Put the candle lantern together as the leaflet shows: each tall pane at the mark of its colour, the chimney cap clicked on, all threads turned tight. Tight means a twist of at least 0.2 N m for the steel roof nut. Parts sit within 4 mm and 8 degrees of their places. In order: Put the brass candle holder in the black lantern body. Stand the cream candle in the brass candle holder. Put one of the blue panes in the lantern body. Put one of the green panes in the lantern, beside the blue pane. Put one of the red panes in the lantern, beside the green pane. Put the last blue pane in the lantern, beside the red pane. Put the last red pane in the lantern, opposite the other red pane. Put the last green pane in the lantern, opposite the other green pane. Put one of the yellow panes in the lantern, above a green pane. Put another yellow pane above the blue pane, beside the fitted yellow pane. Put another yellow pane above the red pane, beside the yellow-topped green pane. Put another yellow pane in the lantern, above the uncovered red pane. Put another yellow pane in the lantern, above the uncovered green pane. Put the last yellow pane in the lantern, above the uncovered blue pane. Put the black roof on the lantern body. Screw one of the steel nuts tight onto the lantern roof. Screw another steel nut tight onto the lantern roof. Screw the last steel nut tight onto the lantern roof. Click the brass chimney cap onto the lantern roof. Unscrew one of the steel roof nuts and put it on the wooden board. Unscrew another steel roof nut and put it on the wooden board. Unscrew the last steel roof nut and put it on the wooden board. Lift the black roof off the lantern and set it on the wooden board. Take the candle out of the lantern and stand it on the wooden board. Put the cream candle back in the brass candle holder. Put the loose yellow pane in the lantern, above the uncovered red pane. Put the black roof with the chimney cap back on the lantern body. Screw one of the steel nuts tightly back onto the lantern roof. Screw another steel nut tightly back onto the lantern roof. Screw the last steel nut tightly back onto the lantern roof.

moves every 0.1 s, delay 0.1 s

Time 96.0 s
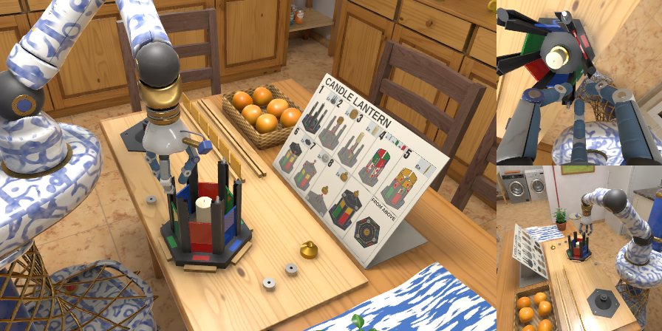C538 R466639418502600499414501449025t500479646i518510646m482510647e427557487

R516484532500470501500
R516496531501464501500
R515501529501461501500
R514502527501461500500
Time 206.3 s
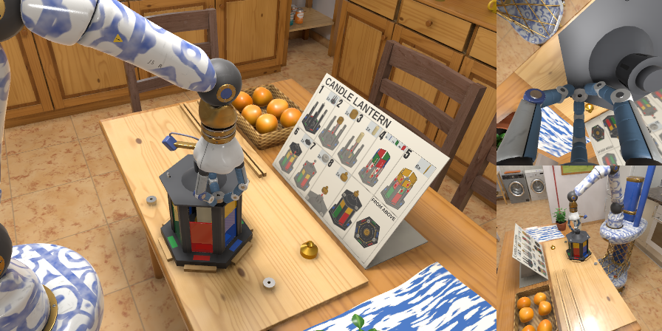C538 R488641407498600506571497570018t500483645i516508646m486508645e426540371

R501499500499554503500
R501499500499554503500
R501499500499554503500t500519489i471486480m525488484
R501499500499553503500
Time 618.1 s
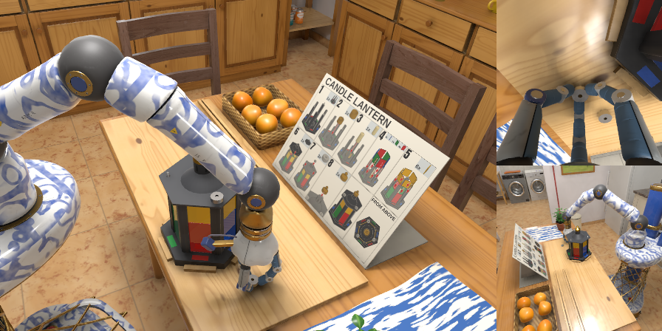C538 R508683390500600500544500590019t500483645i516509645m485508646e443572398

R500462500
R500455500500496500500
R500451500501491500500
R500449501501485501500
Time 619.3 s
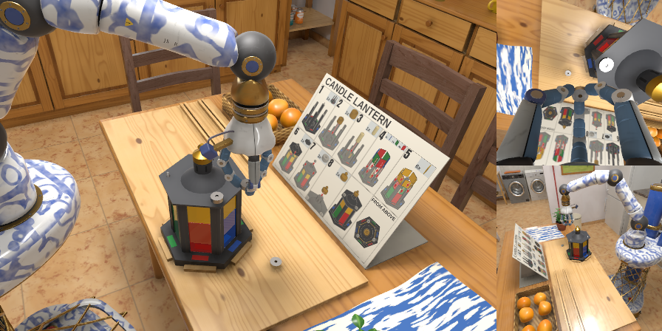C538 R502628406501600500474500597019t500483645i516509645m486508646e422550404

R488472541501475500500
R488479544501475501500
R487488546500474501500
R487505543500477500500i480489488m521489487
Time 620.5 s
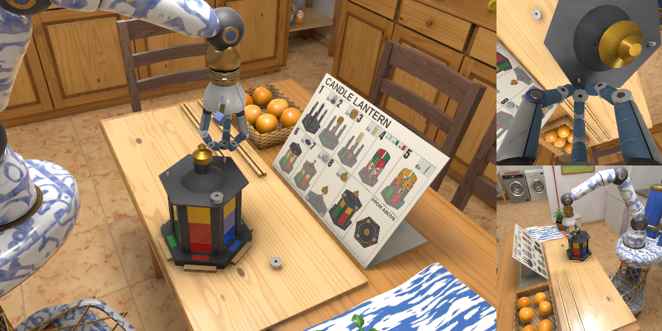C538 R491633441501600499417501556019t500483645i516509645m485508646e418546413

hold
hold
R500501499
R500503498
R500504497
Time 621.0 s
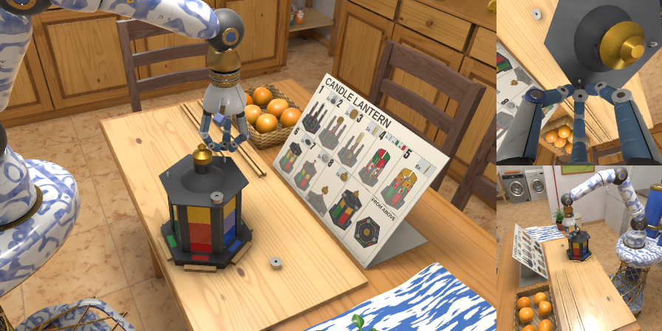C538 R491634441501600500417501556019t500483645i516509645m485508646e418546413

R500504497
R500504497
R500505497e502501495
R500505498
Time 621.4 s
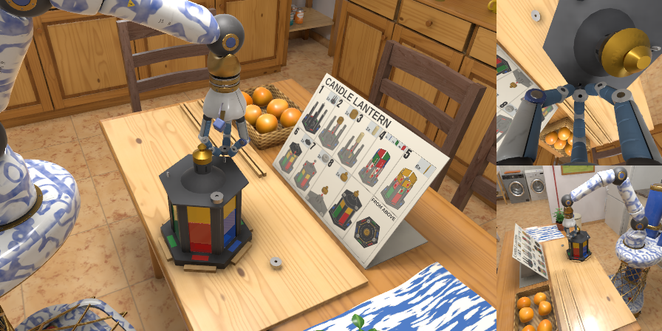C538 R491636440501600500417501556019t500483645i516509645m486508646e419546413

R500505499
R499505500
R500505500
R500505500
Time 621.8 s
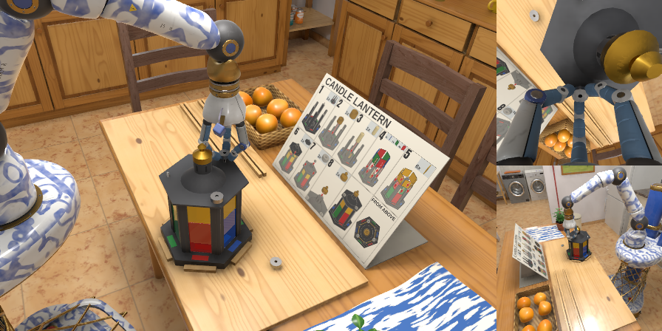C538 R491638439501600500417501556019t500483645i516509645m485508646e420547411

R500504500
R500502500
hold
hold
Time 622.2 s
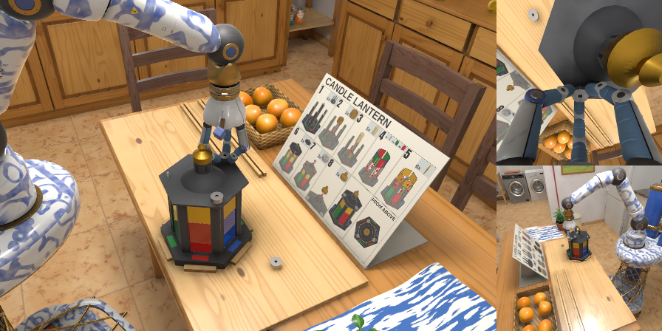C538 R491640439501600500417501556019t500483645i516509645m485508646e420547412

hold
Ri481489489m522490487
R500499499500501500500
R500499499498519501500
R500499500496542502500
R500499500494554502500
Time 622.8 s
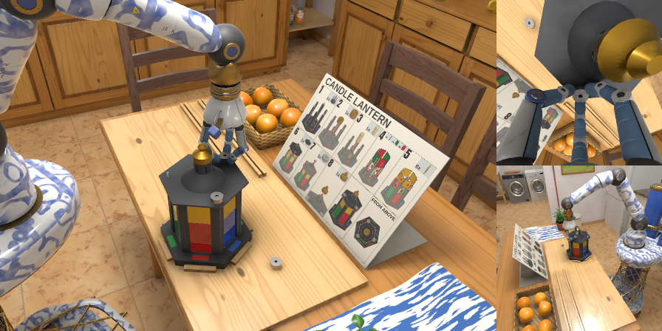C538 R491640439500600498431501572019t500484645i517508646m486511646e421547413

R500499500493556501500t500514493i479493489m519486487
R500499500492556500500i479495489m517485488
R500499500492556498500t500513494i478496490
R500499500493555497500i479497490m516485489
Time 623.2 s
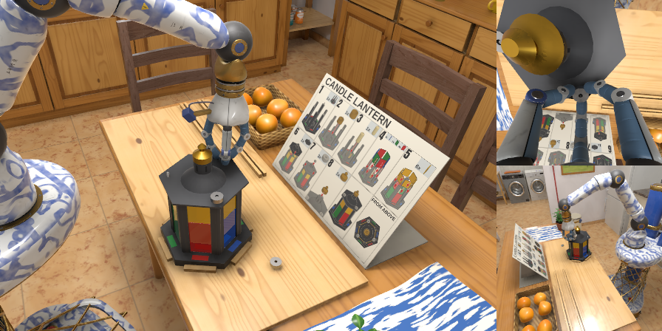C538 R491640439494599491509510599019t500484645i518507646m488512645e422549420

R500499499495555495500t500513494m515485490
R500500499495556494500t501513493i480498491m514486490
R500500499495556494500t501512494i481499492m513487491
R501500499495556494500t501512494i482499493
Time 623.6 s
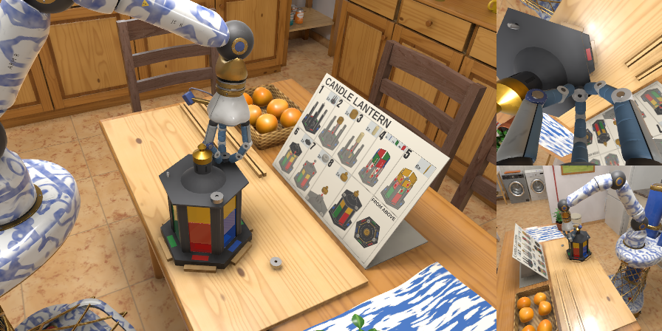C538 R490640440493599489581512557019t500483646i517508645m486510646e422549425

R501499498495556494500t501512494i483499493m514488491e499501506
R501499498495556494500t501512494
R501500498495555494500
R501500498495555493500
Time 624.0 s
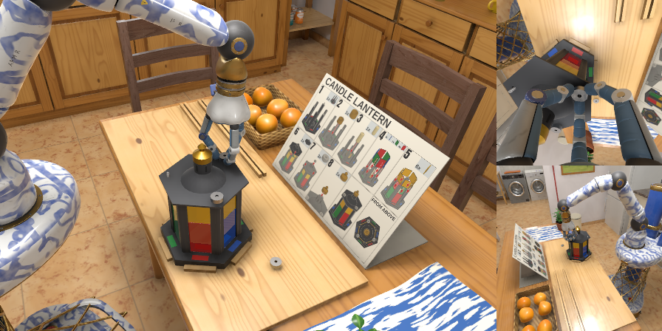C538 R490640440493599489597505476019t500483646i516508645m485509646e421550429

R501500497495556493500
R501499497495556494500m516488490
R501499497495556494500t501513493m517488489
R500500497495556494500
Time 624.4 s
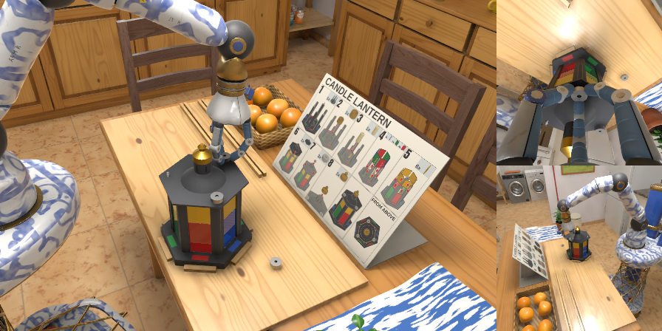C538 R490640440493599490545494411019t500483646i515509645m484509646e420550434

R500500497495556494500
R500500497495556494500t501515493i482496492m521487487
R500500497494555494500t500514494i485495493m519488488
R500500497494555494500t500506498i494498497m508495496
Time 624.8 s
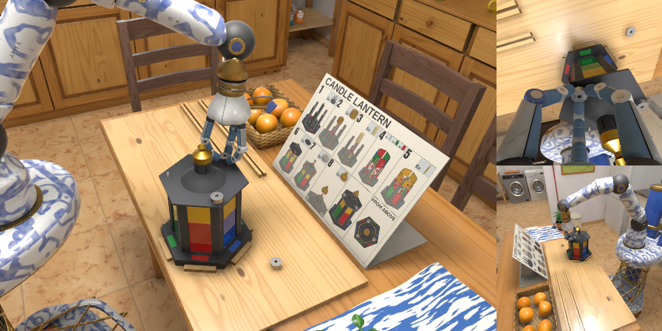C538 R491640440493599490462488408019t500483645i514509645m484508646e419551439

R500500497495555494500t500499500i501500500m500501500
R500500498496537496500t500498500i502500500m499500500
R500499499498514498500t500498500i502501500m499500500
R500498499t500498500i502502500m499500500
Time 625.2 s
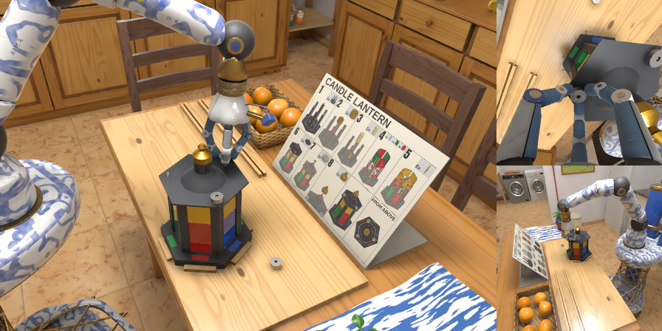C538 R491640440493599489414488451023t500481646i516509645m482510647e419553444

R500495499500498500500
R500494500500481501500i501501500m500500499
R499493500501460502500
R499495499502449504500m499501499
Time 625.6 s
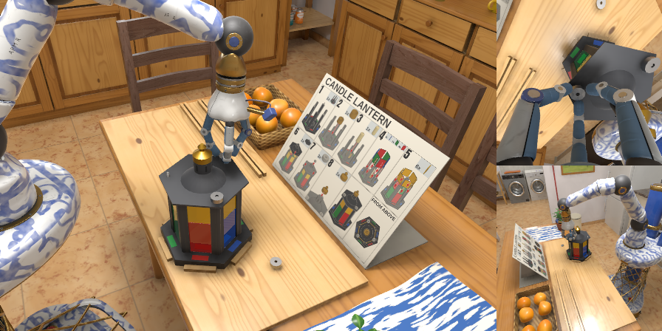C538 R491638439495599488425488434026t500479646i517511645m481510647e417552444

R500498499503446505500t500499501i502500501m500501500
R501500500504447508500
R500500500505447510500
R500500500505447509500
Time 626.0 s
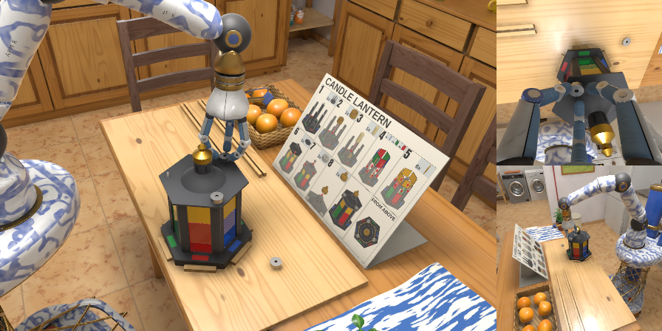C538 R491637439495599489498488401028t500478647i519511646m481511646e417549438

R500500500504447507500
R500500500504446506500e503498486
R500500500505446506500
R500499500505447506500
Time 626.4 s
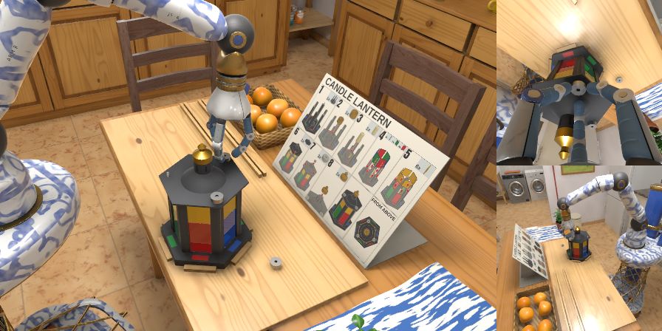C538 R491637439493599489573497431028t500478647i519511646m481511646e419549433

R500500501504447506500
R500500500504447506500
R500500500505447506500
R500500500505446506500
